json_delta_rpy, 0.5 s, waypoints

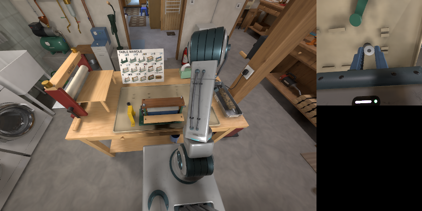R 468 -182 101, 1 0 -100, -100 0 -1, 23. Base. Camera -3 145 741, 59 -4 -81, -7 -100 0

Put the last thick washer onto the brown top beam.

{"arm": {"position": {"x": -15.3, "y": 85.6, "z": 109.7}, "rotation": {"roll": 0.0, "pitch": 0.2, "yaw": 0.3}, "grip": 0.00}, "base": {"forward": 0.0, "left": 0.2, "turn_left": 0.0}}
